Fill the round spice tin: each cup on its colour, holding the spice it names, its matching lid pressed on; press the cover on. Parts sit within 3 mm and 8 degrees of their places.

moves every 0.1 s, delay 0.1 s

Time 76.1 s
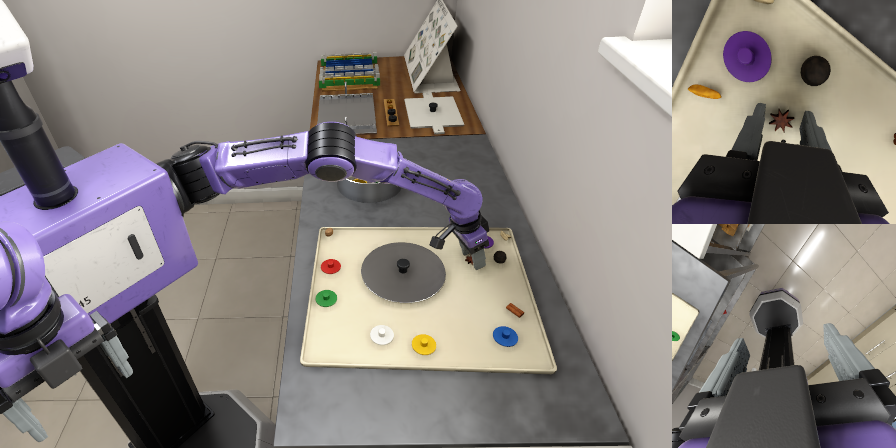C539 R418622322500600500432500426094e336578305 L576709461528596509532500405031e492611437

L500501500
hold
hold
hold
hold
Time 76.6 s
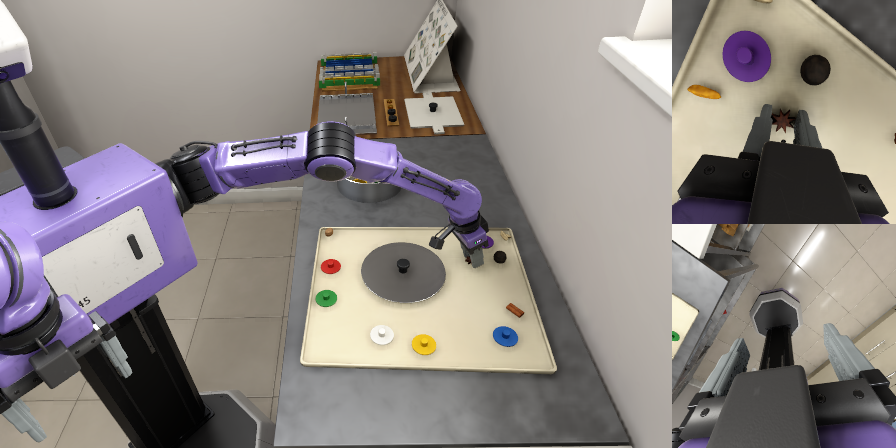C539 R418622322500600500432500426094e336578305 L576709460528596509531500405030e492611437

L500485500
L499469502500499500500
L496453509500498500500
L490449520500496500500
L482459537500494500500
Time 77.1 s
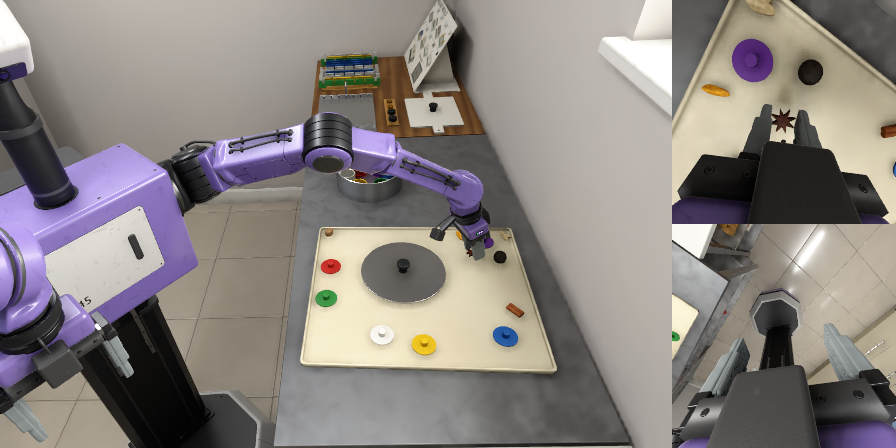C539 R418622322500600500432500426094e336578305 L575700461528596509532500405030e490605437

L476474551500492500500e490473514
L472489561500490501500e493481519
L471496563501490501500
L470500564501489501500
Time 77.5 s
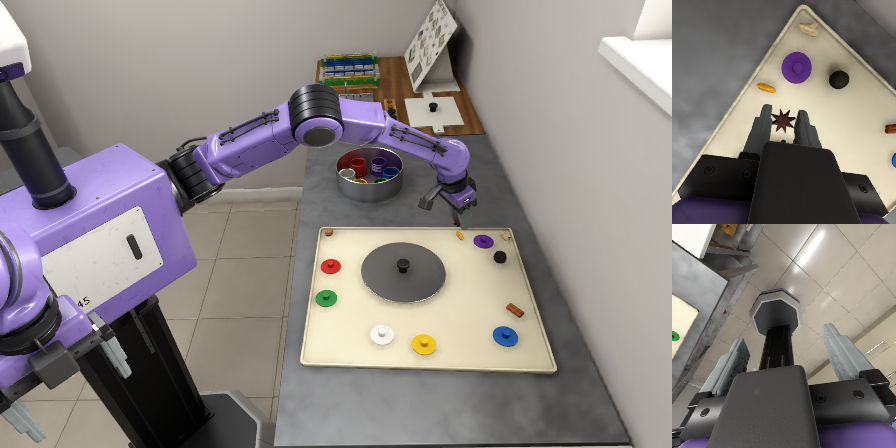C539 R418622322500600500432500426094e336577305 L568689477527596511540499408030e486594442

L470500563501489500500
L470500564500489500500
L470500563500490500500
L469500564500490500500
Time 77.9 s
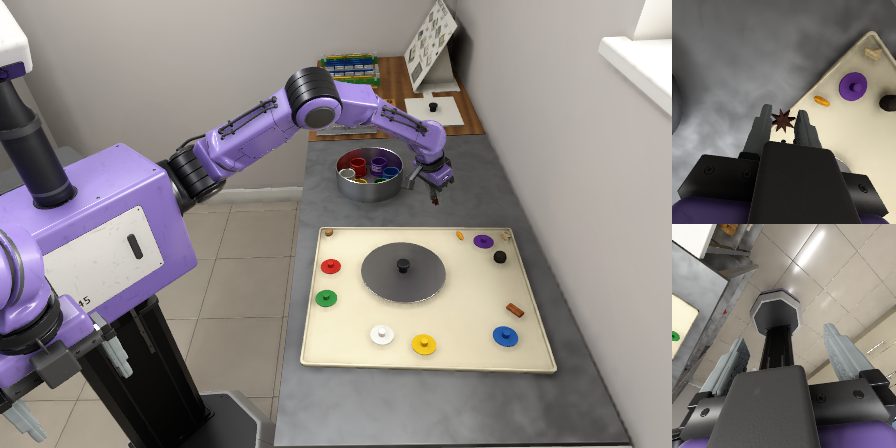C539 R418622322500600500432500426094e336577305 L557688500525596515552500414030e484590452

L470500563501490500500
L470500563501489500500
L470500563501490500500e496507529
L470500563500490500500e496509530
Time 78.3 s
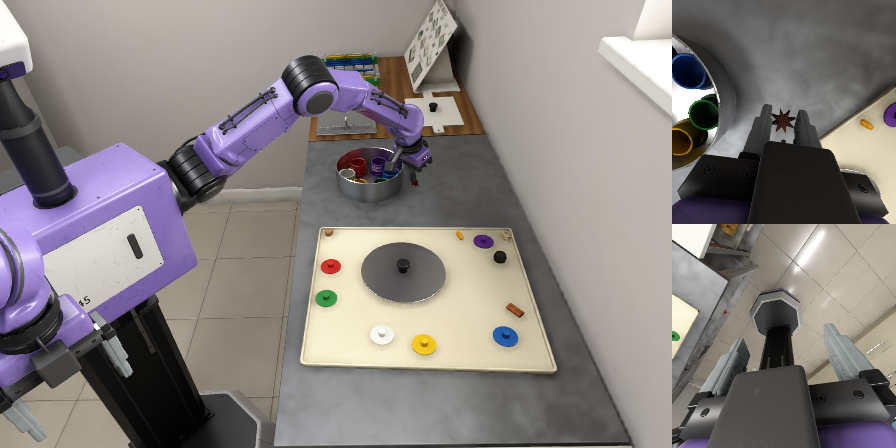C539 R418622322500600500432500426094e336577305 L546689522523596518562500422030e482590464

L470500563500490500500
L470500563500489500500
L470500563501489500500
L471500560501490500500
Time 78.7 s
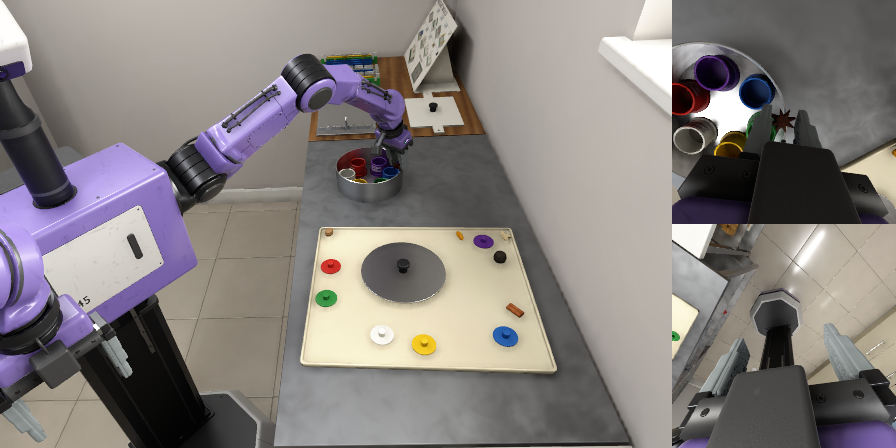C539 R418622322500600500432500426094e336577305 L536689545520596520571500430030e481594476

L474500554501491500500
L480500541501493500500
L486500529500495500500
L492499515
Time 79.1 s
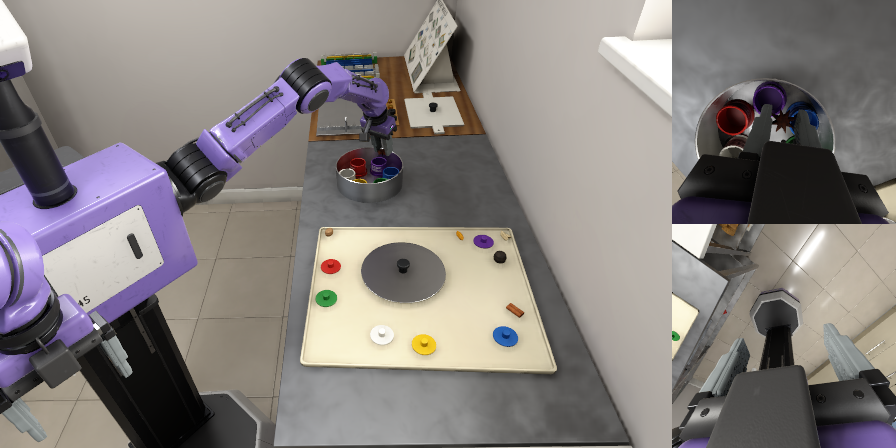C539 R418622323500600500432500426094e336577305 L526689564518596523579500439030e478600486

L497499506
hold
hold
hold
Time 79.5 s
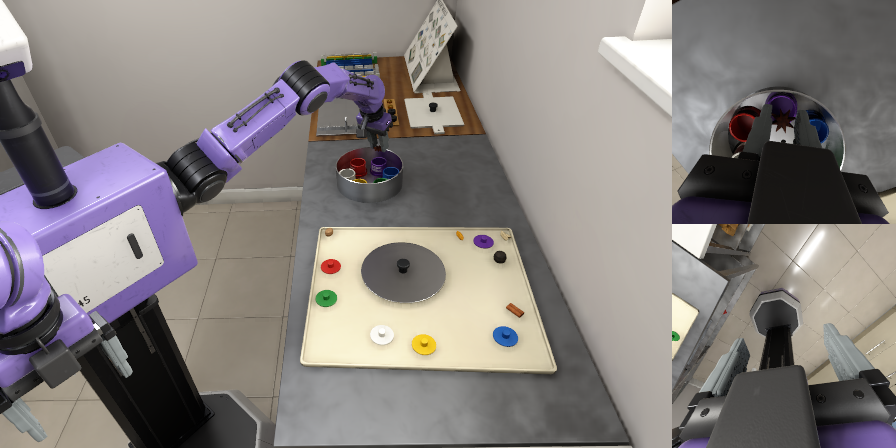C539 R418622322500600500432500426094e336577305 L524689568517596523580500440030e477602489

L500513500
L500526500
L499532500
L500526500
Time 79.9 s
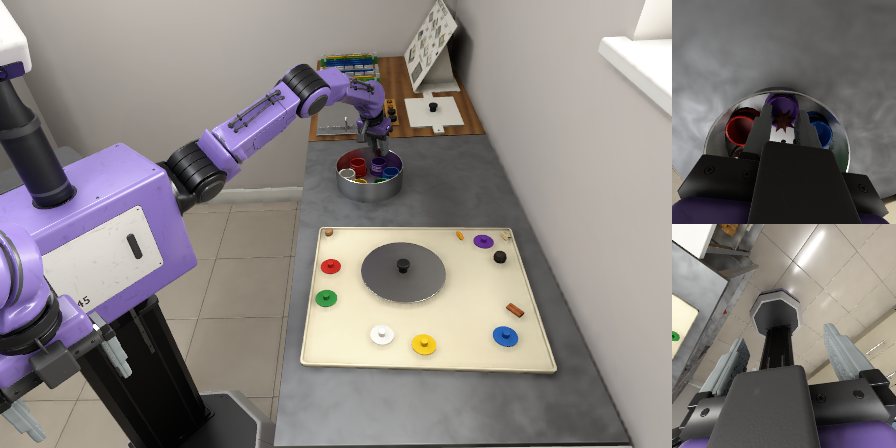C539 R418622322500600500432500426094e336577305 L524694568517596523580500440030e477604490

L500515500501500499500
L500506499
hold
hold
